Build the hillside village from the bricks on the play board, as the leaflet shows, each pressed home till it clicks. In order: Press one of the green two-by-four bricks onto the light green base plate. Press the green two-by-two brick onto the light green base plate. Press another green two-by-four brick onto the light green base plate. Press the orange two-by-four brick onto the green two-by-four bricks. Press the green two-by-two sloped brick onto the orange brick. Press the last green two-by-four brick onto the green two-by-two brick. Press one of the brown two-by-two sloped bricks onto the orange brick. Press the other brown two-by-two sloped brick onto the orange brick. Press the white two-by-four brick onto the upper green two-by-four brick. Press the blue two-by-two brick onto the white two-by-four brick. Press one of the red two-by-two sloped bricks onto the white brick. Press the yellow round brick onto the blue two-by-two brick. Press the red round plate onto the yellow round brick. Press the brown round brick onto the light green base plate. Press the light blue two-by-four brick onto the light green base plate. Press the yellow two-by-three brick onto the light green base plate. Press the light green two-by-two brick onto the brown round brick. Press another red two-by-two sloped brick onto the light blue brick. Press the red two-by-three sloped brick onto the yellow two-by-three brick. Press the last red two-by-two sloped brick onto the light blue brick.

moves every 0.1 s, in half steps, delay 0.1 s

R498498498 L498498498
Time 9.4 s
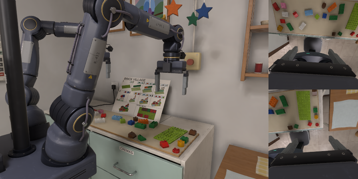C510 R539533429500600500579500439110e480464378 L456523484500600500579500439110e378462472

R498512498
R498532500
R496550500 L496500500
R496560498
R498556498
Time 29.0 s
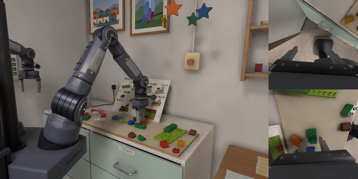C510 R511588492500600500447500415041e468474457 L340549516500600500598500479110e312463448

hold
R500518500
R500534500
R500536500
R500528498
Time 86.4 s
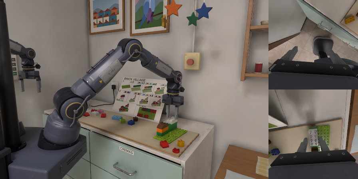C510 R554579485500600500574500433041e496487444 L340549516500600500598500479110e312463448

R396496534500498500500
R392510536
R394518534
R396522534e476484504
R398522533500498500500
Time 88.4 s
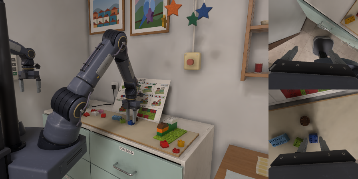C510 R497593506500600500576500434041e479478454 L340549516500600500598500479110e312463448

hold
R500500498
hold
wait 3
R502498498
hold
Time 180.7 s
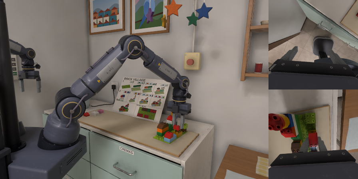C510 R558585464500600500575500434031e498486434 L340549516500600500598500479110e312463448

hold
hold
hold
R500508498
R500518500
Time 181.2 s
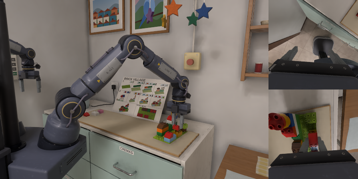C510 R558585464500600500575500434031e498486434 L340549516500600500598500479110e312463448

R498516500
R498510498
hold
hold
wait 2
R498514498
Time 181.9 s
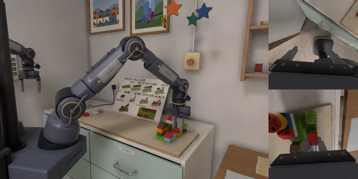C510 R558589464500600500575500434031e499487435 L340549516500600500598500479110e312463448

R498528498
R498528498
R498522498
R498512498
R498502498
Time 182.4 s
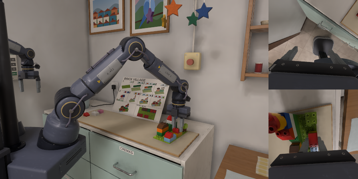C510 R558590464501600500575500434031e499488435 L340550516500600500598500479110e312463448

R498500498
hold
hold
R498500498500500502510
hold
hold
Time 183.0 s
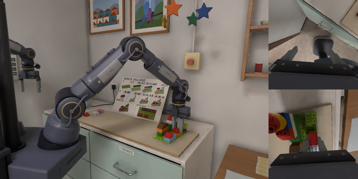C510 R558590464500600500575500434031e499487435 L340549516500600500598500479110e312463448

hold
R498492500
R494464500500502500500
R484436507500504498500
R452434526500512500500
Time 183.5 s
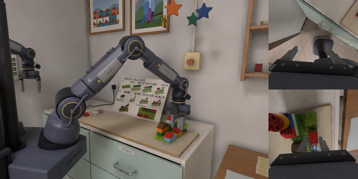C510 R557585464500600500574500433041e498486435 L340549516500600500598500479110e312463448

R419444544500524500500
R400466553500530500500
R394484556500530500500
R392494558500532502500
R392500558500532502500
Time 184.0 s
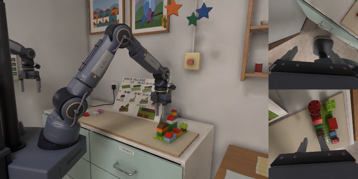C510 R534575478501600500557500418041e485475434 L340549516500600500598500479110e312463448

R390502560500532500500
R390502560500532500500
R392504560500532502500
R392506560500532502500
R392506560500532500500
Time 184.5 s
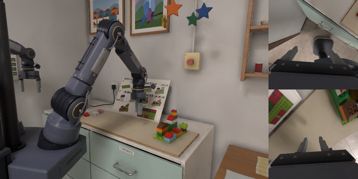C510 R505576494500600500530500405041e477471438 L340549516500600500598500479110e312463448

R390506560502532500500
R392506558502532500500
R390506560500534502500
R394508558500532502500e472510550
R390510560502532502500
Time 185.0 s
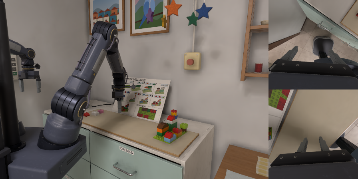C510 R476578511500600500501500400041e469470449 L340549516500600500598500479110e312463448

R390508560502532500500
R394508558500532500500
R392510560500532500500
R392512560502532502500
R394514560502532502500
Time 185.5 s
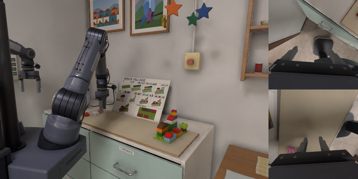C510 R447581528500600499471500404041e456474465 L340549516500600500598500479110e311463448

R392514560502532500500
R402516555500530500500
R409516549500526500500
R434518535502520500500e460532533
R456516523502514502500e476524524
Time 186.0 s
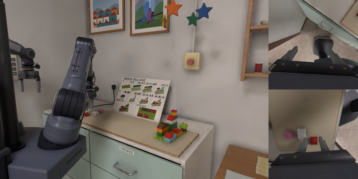C510 R421586543501600499447500415041e438483479 L340549516500600500598500479110e311463448

R481510511
hold
hold
hold
hold
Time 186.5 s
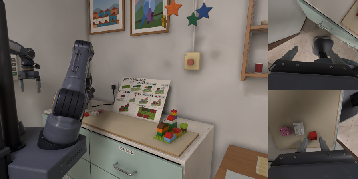C510 R416588546500600500443500418041e434486482 L340549516500600500598500479110e311463448

hold
R504498496
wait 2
R502500498
hold
R502500498
R502516498
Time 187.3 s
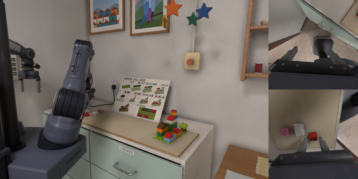C510 R417588545500600500443500418041e435486482 L340549516500600500598500479110e311463448

R500532500
R500536500
R500528498
R502516496
hold
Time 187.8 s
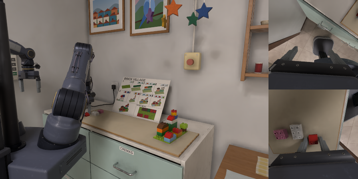C510 R417595545500600500443500418041e434489485 L340549516500600500598500479110e311463448

hold
hold
R500498500500500500460
hold
hold
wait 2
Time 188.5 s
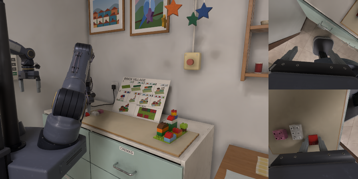C510 R417596545500600500443500418031e434490485 L340549516500600500598500479110e311463448

hold
R509490491500498500500
R527470480500492500500
R553458462502484500500
R582464442500476500500
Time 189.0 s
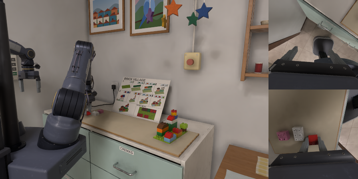C510 R421592543500600500447500415031e436487483 L340549516500600500598500479110e311463448

R601472429500470500500
R609476424500466500500
R609478424498466498500e578468438
R607480424498468498500
R607480424498466500500
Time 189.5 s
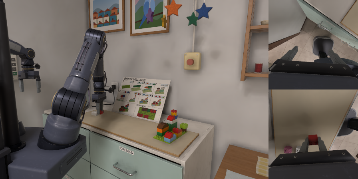C510 R448585524500600501473501404031e454475467 L340549516500600500598500479110e312463448

R607480424498466500500
R605482426500468500500
R609484424500466500500
R609484424500466498500
R609484424498466498500
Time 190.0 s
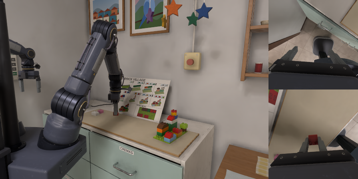C510 R477580504500600501505501400031e469470447 L340549516500600500598500479110e312463448

R605484426498466500500
R607484426500466500500
R609484424500466498500
R607486424500466498500
R609486424500464500500
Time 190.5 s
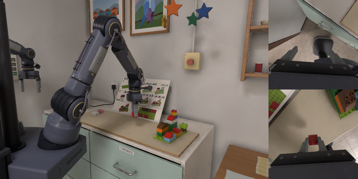C510 R505577484500600500535500406031e474468432 L340549516500600500598500479110e312463448

R609488424500464500500
R607492424498466498500
R605496424498466498500
R603504426500466498500
R594518435500470500500
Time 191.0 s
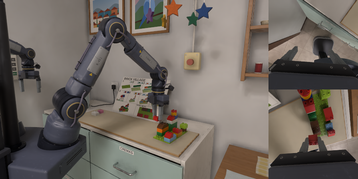C510 R535575463500600500563500422031e480470428 L340549516500600500598500479110e312463448

R574530446500476500500
R548534464500484498500
R525528480500490498500
R507514491
hold
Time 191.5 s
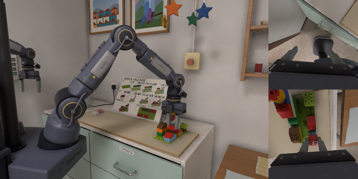C510 R549582453499600500575500434031e490478430 L340549516500600500598500479110e312463448

hold
hold
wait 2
R496498500
R494498500
hold
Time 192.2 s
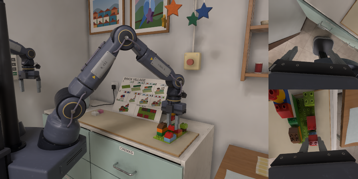C510 R549582453500600500575500434031e490478430 L340549516500600500598500479110e312463448

hold
hold
R500514500
R500530500
R500528498
R498518498
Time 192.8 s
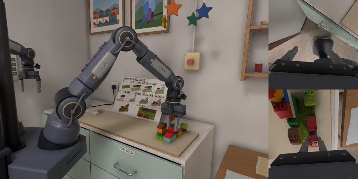C510 R549586454500600500575500434031e491479431 L340549516500600500598500479110e312463448

R496510498
R498506498
hold
hold
R498500496
R498498496
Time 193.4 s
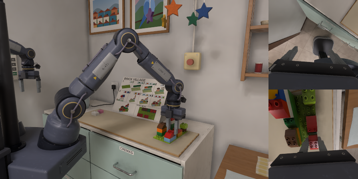C510 R549588454500600500575500434031e493480432 L340549516500600500598500479110e312463448

hold
R498502496
R498514496
R500524498
R500524498500500500500
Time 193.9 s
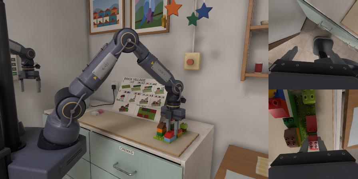C510 R549590453500600500575500434031e493480432 L340549516500600500598500479110e312463448

hold
R500512498
R498502498
R498500498
hold
